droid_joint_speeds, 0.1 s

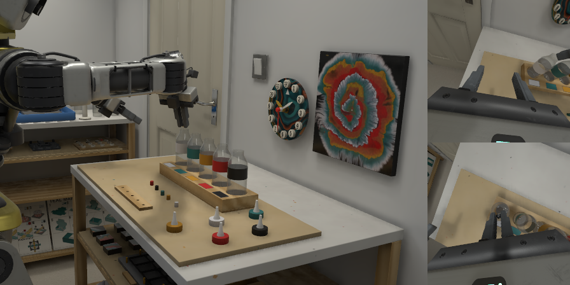R joints 92 0 -87 56 -101 73 -149, 599 61 182, 35 18 -92, 45 -89 -1, 10. L joints 90 69 -102 120 34 -45 67, 534 250 173, 81 -15 -57, -18 -98 0, 62. Torso joints 435. Base. Camera -306 -1143 448, 64 74 -21, 76 -65 3

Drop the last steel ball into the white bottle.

[-0.01, 0.01, 0.01, -0.02, 0.00, -0.03, -0.04, 0.93, 0.00, 0.00, 0.00, 0.00, 0.00, 0.00, 0.00, 0.44, 0.000, 0.000, 0.000, 0.00]
